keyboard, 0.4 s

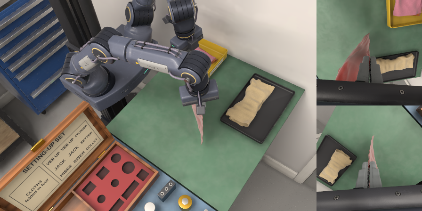R 59 797 510, 10 99 6, -99 10 -11, 2. L 35 798 739, 10 99 2, 78 -9 61, 2. Camera 1091, -9 83 55, 99 10 0

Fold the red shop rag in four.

R> x2 L> x2
